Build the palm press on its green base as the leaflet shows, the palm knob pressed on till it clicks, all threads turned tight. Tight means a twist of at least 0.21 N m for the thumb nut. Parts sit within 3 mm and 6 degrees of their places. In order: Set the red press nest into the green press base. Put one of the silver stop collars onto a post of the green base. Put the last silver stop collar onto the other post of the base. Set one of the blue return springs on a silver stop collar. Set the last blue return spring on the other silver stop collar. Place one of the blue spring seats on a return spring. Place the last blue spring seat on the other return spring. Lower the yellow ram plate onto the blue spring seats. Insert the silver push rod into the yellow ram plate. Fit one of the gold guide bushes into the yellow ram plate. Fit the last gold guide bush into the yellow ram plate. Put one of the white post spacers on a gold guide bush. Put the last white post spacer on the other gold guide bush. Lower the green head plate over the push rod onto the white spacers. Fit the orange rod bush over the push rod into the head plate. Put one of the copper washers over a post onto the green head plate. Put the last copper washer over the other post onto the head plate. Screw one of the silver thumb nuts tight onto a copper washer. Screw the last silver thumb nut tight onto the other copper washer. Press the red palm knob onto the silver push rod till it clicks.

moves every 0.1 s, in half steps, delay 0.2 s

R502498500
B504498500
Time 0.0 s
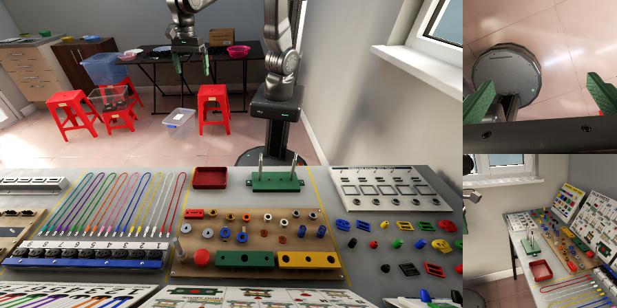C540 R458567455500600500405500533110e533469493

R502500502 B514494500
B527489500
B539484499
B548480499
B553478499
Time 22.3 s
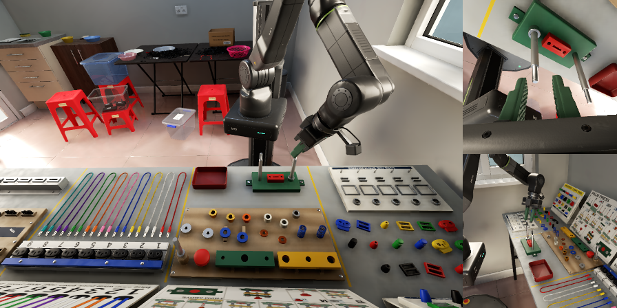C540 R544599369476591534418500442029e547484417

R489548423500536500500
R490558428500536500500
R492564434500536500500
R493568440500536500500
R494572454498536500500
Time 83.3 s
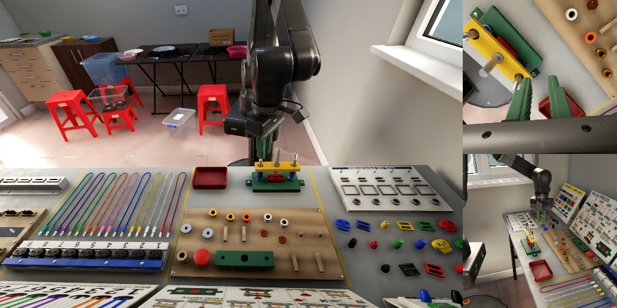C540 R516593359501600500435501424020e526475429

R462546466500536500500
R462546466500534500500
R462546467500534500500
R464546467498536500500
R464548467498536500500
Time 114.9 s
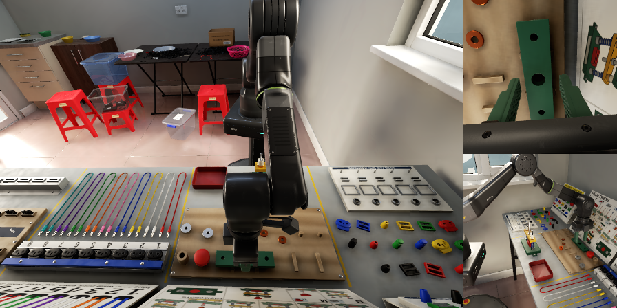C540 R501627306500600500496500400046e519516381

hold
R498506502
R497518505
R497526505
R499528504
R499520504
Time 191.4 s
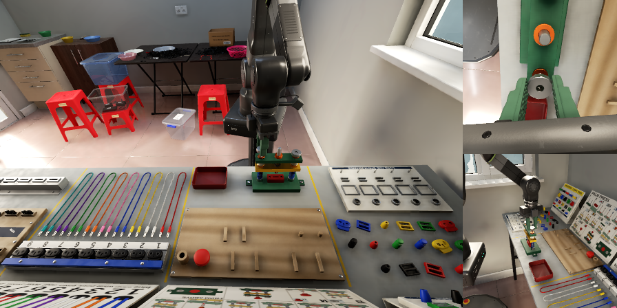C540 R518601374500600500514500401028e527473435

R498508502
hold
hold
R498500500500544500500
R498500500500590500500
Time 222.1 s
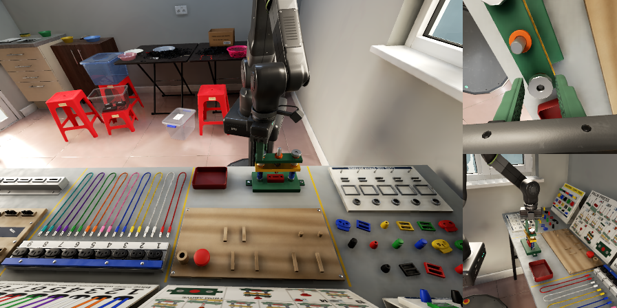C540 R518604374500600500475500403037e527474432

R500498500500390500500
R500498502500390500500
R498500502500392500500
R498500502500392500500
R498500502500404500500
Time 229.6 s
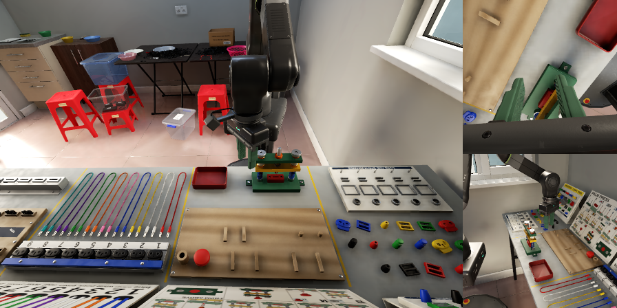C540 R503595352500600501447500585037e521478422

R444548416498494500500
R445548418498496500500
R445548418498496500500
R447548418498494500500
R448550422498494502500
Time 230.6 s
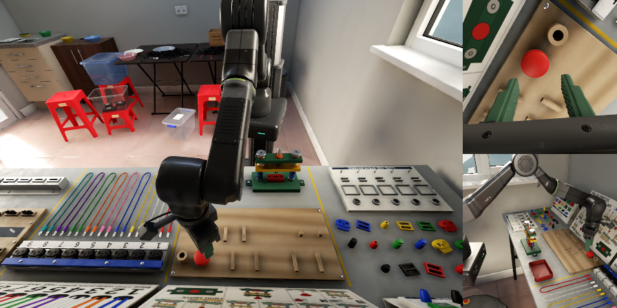C540 R475622309500600501439499579050e505516383

R500500502
hold
hold
hold
R502498502
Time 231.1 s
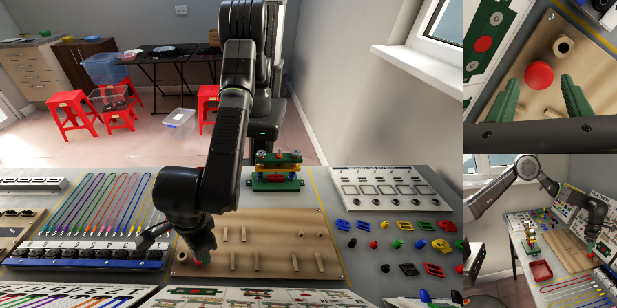C540 R474624307499600500439500579050e505518381

hold
hold
hold
R500514502
R502530502500498498500
R502536502
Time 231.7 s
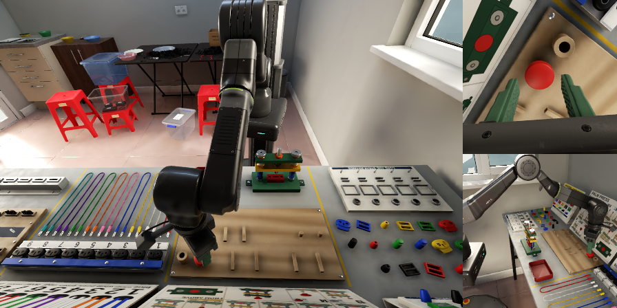C540 R474624307499600500439500579050e505518381

R500530500
R500518502
hold
hold
R500496502500500500460
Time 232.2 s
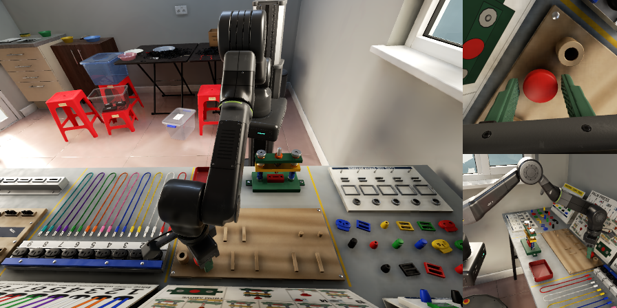C540 R474632307500600500438500579050e504522379

R500498502500500500460
R500498502500500500460
hold
R498498502500500500490
R498498500500500500490
R500498500500500500490
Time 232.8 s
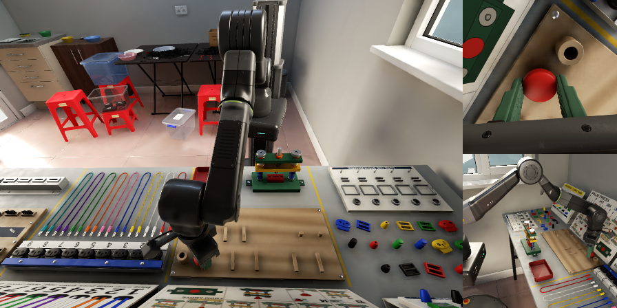C540 R474632307500600500438500579038e504522379

R500498502
hold
hold
R500498502
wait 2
R514476517
R531454536
R545442554
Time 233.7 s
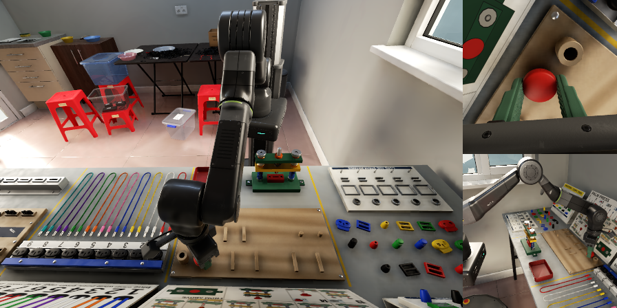C540 R474632307500600500438500579038e504522379

R553446564
R556448567
R558450569500500500500
R558450569
R559450571
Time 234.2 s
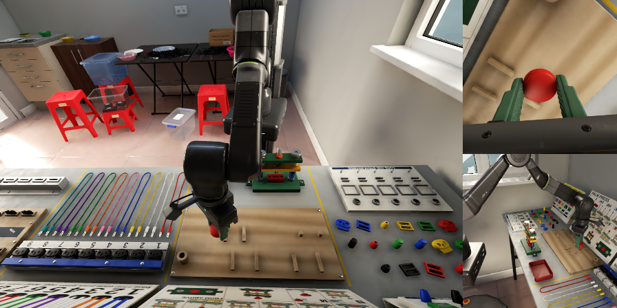C540 R486619321500600500438500578038e511504391

R558452569
R558454569
R559454571
R559456573
R559456573
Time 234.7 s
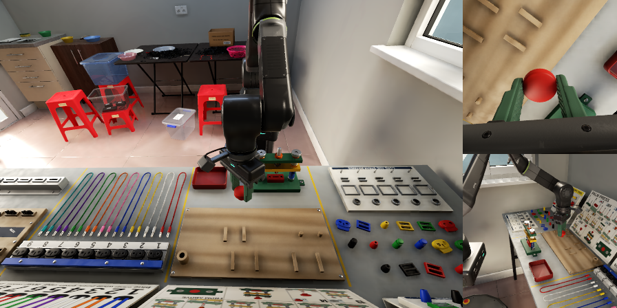C540 R502606339500600499438500579038e520487408

R561458570
R561460572
R561464572
R556472569
R551482562
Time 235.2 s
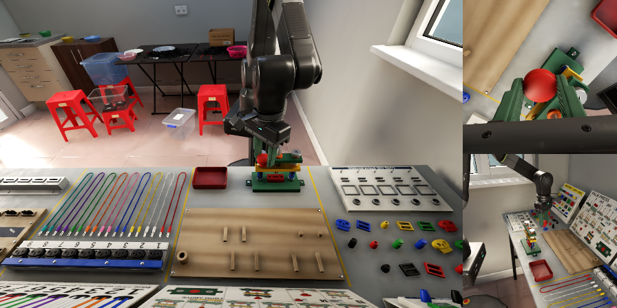C540 R519594359500600499438500579038e527475429

R539498547
R523510530
R509510512
R503502503
hold
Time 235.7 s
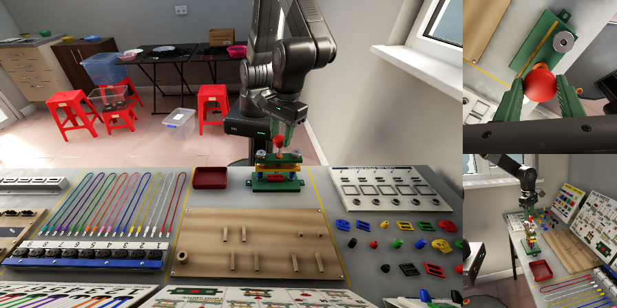C540 R531592373500600500438500579038e530471441

hold
R498508500
R498516500
R500520502
R500516502
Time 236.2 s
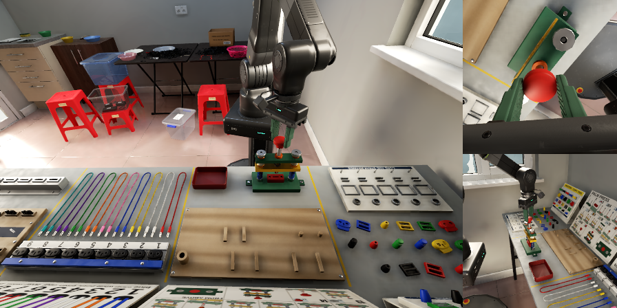C540 R531593373500600500438500579038e530471441

hold
R498502500
hold
hold
R500504502
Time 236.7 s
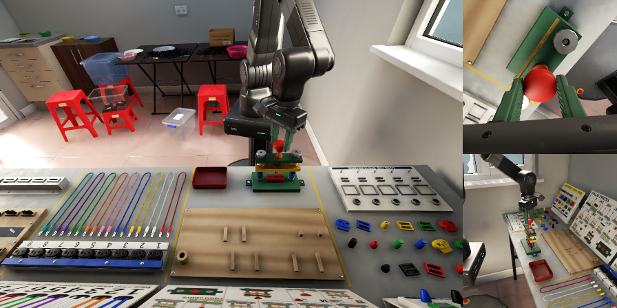C540 R531596373500600500438500579038e531472438

R500510502
R498512502
R498516502
R498518502
hold
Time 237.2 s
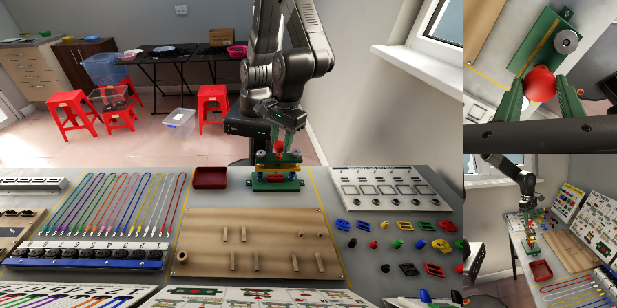C540 R531597373500600499438500579038e531472438

hold
R500506500
R500498500
hold
R498498502
hold
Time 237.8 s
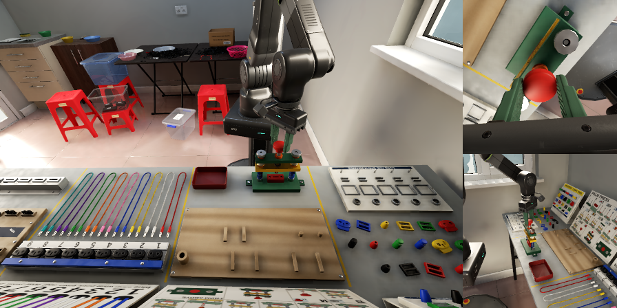C540 R531597373500600500438500579038e531472438

hold
hold
R500498500500500500510
R500498500500500500509
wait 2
R498498502
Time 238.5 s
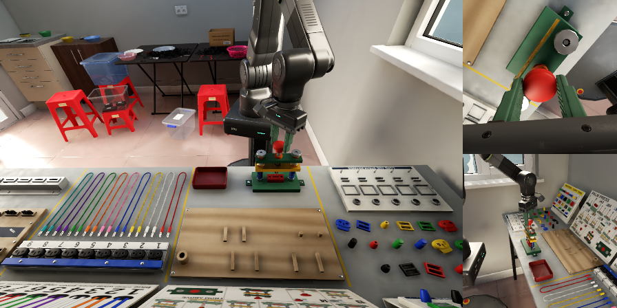C540 R531597373500600500438500579038e531472438

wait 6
R498500500
hold
hold
hold
R500468502500498500540
R499436506500492500540
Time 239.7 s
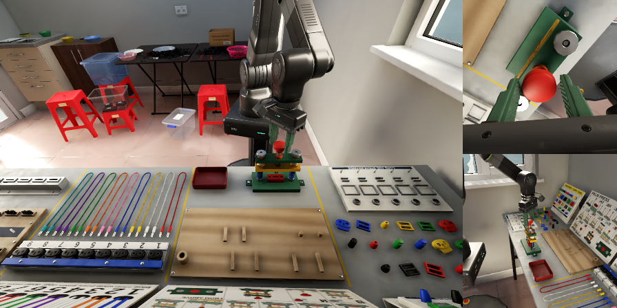C540 R531597373500600500438500579047e531472438

R500418520500480500540
R500420535500470500540
R500428557500466500531
R502442573500466500500
R502460571500474500500
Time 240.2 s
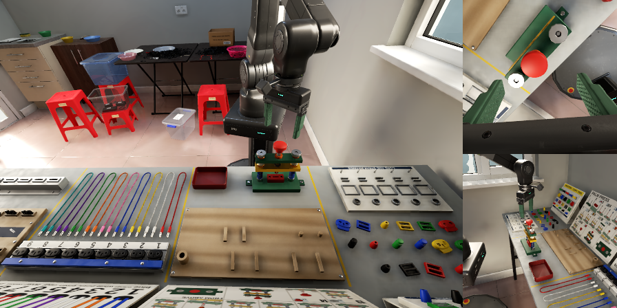C540 R531581377500600500428500569087e528468452

R502478555502484500500
R500490529502492500500
hold
hold
hold
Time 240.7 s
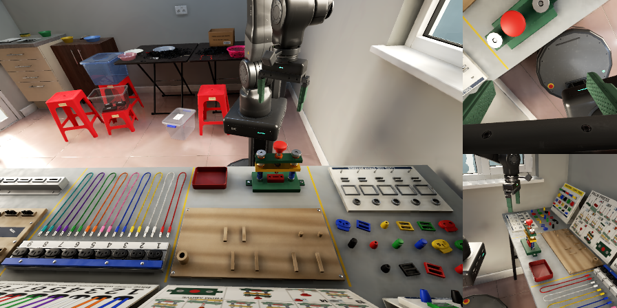C540 R532572392500600499415500553110e522466471

hold
hold
hold
hold
hold
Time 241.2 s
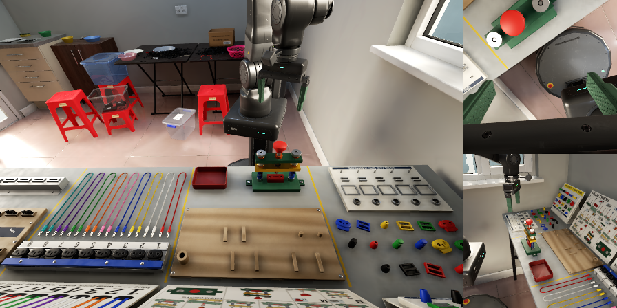C540 R532572392500600500415500553110e522466471

hold
hold
hold
hold
hold
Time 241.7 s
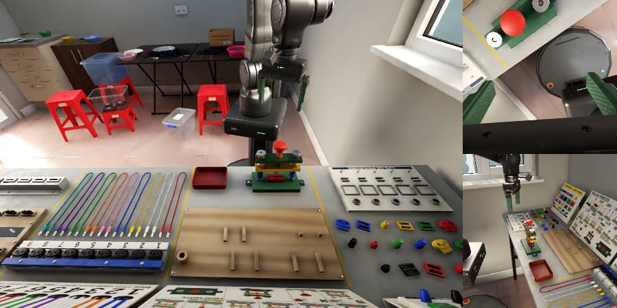C540 R532572392500600500415500553110e522466471

done
